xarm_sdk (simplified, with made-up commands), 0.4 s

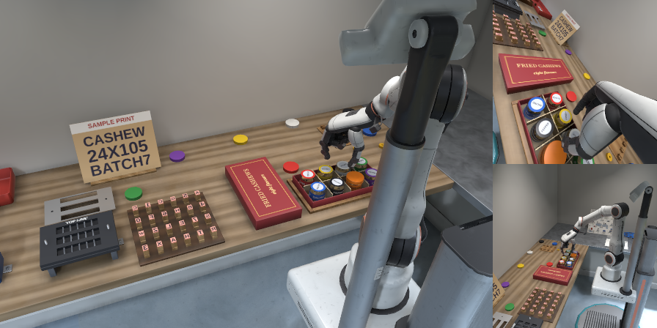R 467 -130 111, -1 -1 -100, 82 56 -2, 38, tips 21 25 177, 21 108 179, 9 61 104, -14 58 91, -31 57 82. Camera -435 537 914, 74 -29 -61, -35 -93 1
arm.set_servo_cartesian([467.2, -129.5, 111.0, -179.0, 0.3, 124.4])
arm.set_gripper_position(239)
arm.move_thumb(20.9, 25.2, 176.9)
arm.move_index(21.3, 108.3, 178.6)
arm.move_middle(9.0, 61.5, 104.3)
arm.move_ring(-14.4, 57.8, 90.9)
arm.move_little(-31.3, 56.8, 82.0)

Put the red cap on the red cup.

arm.set_servo_cartesian([542.1, -72.7, 102.7, -180.1, 0.6, 130.6])
arm.set_gripper_position(240)
arm.move_thumb(20.1, 25.4, 176.9)
arm.move_index(21.3, 107.2, 178.6)
arm.move_middle(9.0, 61.6, 104.8)
arm.move_ring(-14.4, 56.8, 93.8)
arm.move_little(-30.2, 55.8, 83.5)
